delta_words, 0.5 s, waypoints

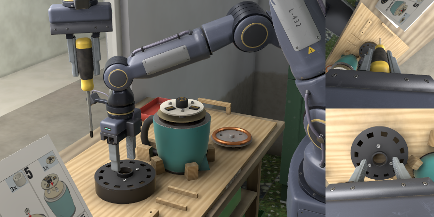R -107 563 1058, 0 100 0, 48 0 88, 58. L -151 274 884, 1 100 -1, -99 1 -11, 29. Base. Camera 652, -1 38 93, 100 2 0

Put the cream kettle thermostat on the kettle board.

R right 17 up 115 away 14 tipaway 0 close 14 L up 1 tipaway 0 close 29 B500500500
